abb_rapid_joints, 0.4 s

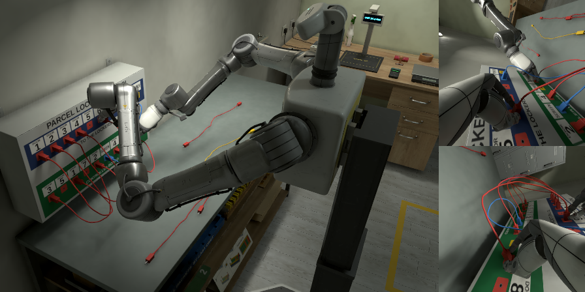R joints 78 44 -105 87 6 -6 35, 752 -46 181, 64 2 -77, 0 100 3, 11, tips 15 31 134, 16 70 136, 7 47 76, -11 43 71. L joints 49 32 -23 103 59 -73 -53, 753 115 347, 64 -3 -77, 1 100 -3, 5, tips 16 -36 133, 17 -66 135, 7 -49 68, -11 -46 60. Torso joints 873. Base. Camera -124 987 1028, 36 -75 -56, -89 -46 3
T_ROB_R: MoveAbsJ [78.0,44.2,-105.4,86.9,6.1,-6.5,35.0], vmax, fine, tool0;
T_ROB_R: g_MoveTo 10.9;
T_ROB_R: Set_thumb [15.4,31.3,134.5];
T_ROB_R: Set_index [16.5,69.9,135.9];
T_ROB_R: Set_middle [7.1,46.9,75.7];
T_ROB_R: Set_ring [-11.1,43.2,70.9];
T_ROB_L: MoveAbsJ [48.7,32.2,-23.0,103.3,58.8,-73.0,-52.6], vmax, fine, tool0;
T_ROB_L: g_MoveTo 5.5;
T_ROB_L: Set_thumb [16.2,-35.9,133.4];
T_ROB_L: Set_index [17.0,-66.2,134.7];
T_ROB_L: Set_middle [6.9,-48.9,67.7];
T_ROB_L: Set_ring [-10.7,-46.2,60.1];
Set_torso [872.8];
Set_base [0.0,0.0,0.0];

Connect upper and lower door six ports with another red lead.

T_ROB_R: MoveAbsJ [85.8,52.4,-109.1,101.3,7.3,-11.0,37.8], vmax, fine, tool0;
T_ROB_R: g_MoveTo 10.2;
T_ROB_R: Set_thumb [14.7,31.3,134.2];
T_ROB_R: Set_index [15.9,69.7,135.9];
T_ROB_R: Set_middle [7.1,46.4,78.7];
T_ROB_R: Set_ring [-11.1,43.2,71.3];
T_ROB_L: MoveAbsJ [45.2,35.3,-19.7,114.5,60.1,-78.1,-47.0], vmax, fine, tool0;
T_ROB_L: g_MoveTo 10.0;
T_ROB_L: Set_thumb [15.1,-32.3,133.6];
T_ROB_L: Set_index [16.0,-68.2,135.0];
T_ROB_L: Set_middle [6.9,-46.9,74.7];
T_ROB_L: Set_ring [-10.7,-45.2,66.1];
Set_torso [871.7];
